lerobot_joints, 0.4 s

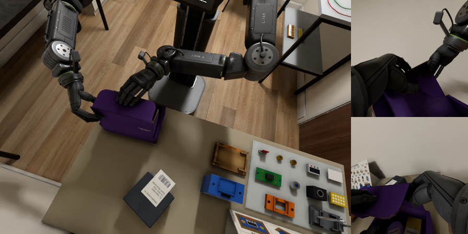R joints 66 35 -69 69 113 -31 23, 671 -74 169, -6 87 -48, 100 7 0, 2, tips 12 33 103, 17 46 104, 4 48 104, -11 50 102, -23 50 92. L joints 74 24 -100 104 -27 -73 115, 602 -32 187, 79 -29 -54, -57 -4 -82, 43, tips 13 -15 105, 17 -70 104, 4 -72 103, -10 -72 99, -23 -70 91. Torso joints 716. Base. Camera 796 167 653, -40 -6 -92, -38 92 10
{"right_j1.pos": 66.2, "right_j2.pos": 35.0, "right_j3.pos": -68.9, "right_j4.pos": 69.1, "right_j5.pos": 113.1, "right_j6.pos": -30.9, "right_j7.pos": 23.0, "right_grip.pos": 2, "right_thumb_x.pos": 11.8, "right_thumb_y.pos": 32.8, "right_thumb_z.pos": 103.0, "right_index_x.pos": 16.9, "right_index_y.pos": 46.5, "right_index_z.pos": 104.3, "right_middle_x.pos": 3.6, "right_middle_y.pos": 48.0, "right_middle_z.pos": 103.9, "right_ring_x.pos": -10.9, "right_ring_y.pos": 49.7, "right_ring_z.pos": 102.2, "right_little_x.pos": -23.4, "right_little_y.pos": 49.7, "right_little_z.pos": 92.1, "left_j1.pos": 73.9, "left_j2.pos": 23.8, "left_j3.pos": -99.9, "left_j4.pos": 104.2, "left_j5.pos": -26.6, "left_j6.pos": -72.5, "left_j7.pos": 114.9, "left_grip.pos": 54, "left_thumb_x.pos": 13.0, "left_thumb_y.pos": -15.4, "left_thumb_z.pos": 104.6, "left_index_x.pos": 16.6, "left_index_y.pos": -70.2, "left_index_z.pos": 104.4, "left_middle_x.pos": 4.3, "left_middle_y.pos": -72.1, "left_middle_z.pos": 103.5, "left_ring_x.pos": -9.5, "left_ring_y.pos": -72.4, "left_ring_z.pos": 99.5, "left_little_x.pos": -23.0, "left_little_y.pos": -69.9, "left_little_z.pos": 91.5, "t1.pos": 716.3, "forward.pos": 0.0, "left.pos": 0.0, "turn_left.pos": 0.0}

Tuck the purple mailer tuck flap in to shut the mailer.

{"right_j1.pos": 60.6, "right_j2.pos": 38.1, "right_j3.pos": -65.5, "right_j4.pos": 76.3, "right_j5.pos": 112.1, "right_j6.pos": -23.7, "right_j7.pos": 16.6, "right_grip.pos": 0, "right_thumb_x.pos": 14.0, "right_thumb_y.pos": 51.8, "right_thumb_z.pos": 93.9, "right_index_x.pos": 16.8, "right_index_y.pos": 38.4, "right_index_z.pos": 100.9, "right_middle_x.pos": 3.8, "right_middle_y.pos": 41.3, "right_middle_z.pos": 100.0, "right_ring_x.pos": -10.6, "right_ring_y.pos": 47.3, "right_ring_z.pos": 101.3, "right_little_x.pos": -23.1, "right_little_y.pos": 47.0, "right_little_z.pos": 91.5, "left_j1.pos": 77.2, "left_j2.pos": 24.7, "left_j3.pos": -92.9, "left_j4.pos": 112.0, "left_j5.pos": -4.8, "left_j6.pos": -76.9, "left_j7.pos": 105.0, "left_grip.pos": 66, "left_thumb_x.pos": 12.9, "left_thumb_y.pos": -8.1, "left_thumb_z.pos": 104.7, "left_index_x.pos": 17.5, "left_index_y.pos": -72.9, "left_index_z.pos": 105.2, "left_middle_x.pos": 3.1, "left_middle_y.pos": -73.6, "left_middle_z.pos": 104.4, "left_ring_x.pos": -10.5, "left_ring_y.pos": -76.8, "left_ring_z.pos": 99.9, "left_little_x.pos": -21.9, "left_little_y.pos": -75.6, "left_little_z.pos": 91.4, "t1.pos": 716.6, "forward.pos": 0.1, "left.pos": 0.1, "turn_left.pos": 0.0}
